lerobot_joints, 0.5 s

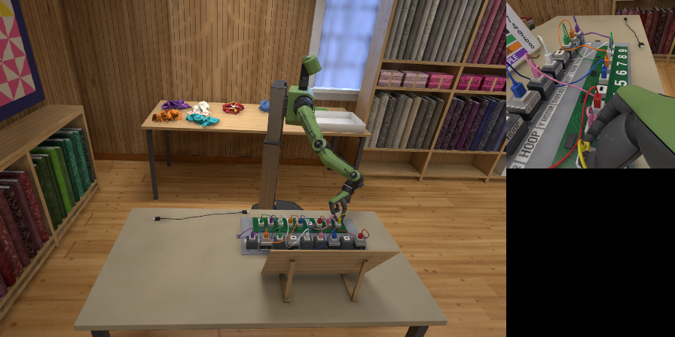R joints 36 57 30 -81 142, 314 -806 897, 20 -53 -83, -98 -18 -12, 3, tips 14 33 124, 18 56 125, 7 45 63, -10 43 56. Torso joints 698. Base. Camera 68 -2080 1801, -13 87 -47, 98 18 6
{"j1.pos": 35.9, "j2.pos": 57.1, "j3.pos": 29.5, "j4.pos": -80.6, "j5.pos": 141.7, "grip.pos": 3, "thumb_x.pos": 14.5, "thumb_y.pos": 32.6, "thumb_z.pos": 124.1, "index_x.pos": 17.8, "index_y.pos": 55.6, "index_z.pos": 125.0, "middle_x.pos": 6.5, "middle_y.pos": 44.9, "middle_z.pos": 62.8, "ring_x.pos": -10.2, "ring_y.pos": 43.4, "ring_z.pos": 55.7, "t1.pos": 698.4, "forward.pos": 0.0, "left.pos": 0.0, "turn_left.pos": 0.0}

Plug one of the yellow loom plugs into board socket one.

{"j1.pos": 35.5, "j2.pos": 56.9, "j3.pos": 29.6, "j4.pos": -80.5, "j5.pos": 141.5, "grip.pos": 0, "thumb_x.pos": 16.6, "thumb_y.pos": 50.8, "thumb_z.pos": 118.1, "index_x.pos": 19.3, "index_y.pos": 38.6, "index_z.pos": 118.2, "middle_x.pos": 6.5, "middle_y.pos": 44.9, "middle_z.pos": 62.7, "ring_x.pos": -10.2, "ring_y.pos": 43.5, "ring_z.pos": 55.7, "t1.pos": 698.0, "forward.pos": 0.0, "left.pos": 0.0, "turn_left.pos": 0.0}
